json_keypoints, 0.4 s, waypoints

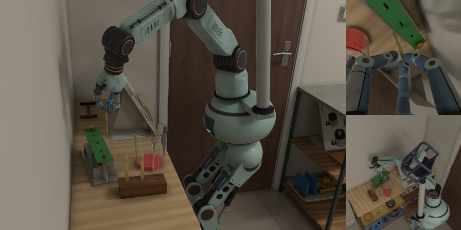R 530 278 234, 16 -29 -94, 45 -83 33, 7, tips 0 -19 147, 8 4 146, -6 4 146. Base. Camera 576 1390 697, -22 -89 -41, -97 23 3
{"arm": {"points": [510.4, 312.6, 347.5, 523.5, 289.3, 229.7, 536.0, 266.5, 238.8], "thumb": [0.0, -19.0, 146.6], "index": [7.8, 4.3, 146.1], "middle": [-6.1, 3.9, 145.8]}, "base": [0.0, 0.0, 0.000]}

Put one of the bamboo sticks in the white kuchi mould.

{"arm": {"points": [567.1, 264.0, 340.8, 573.5, 234.2, 224.3, 577.4, 215.7, 231.0], "thumb": [0.0, -19.2, 146.6], "index": [0.9, 3.4, 142.9], "middle": [1.3, 3.9, 142.8]}, "base": [-0.1, -0.2, 0.000]}
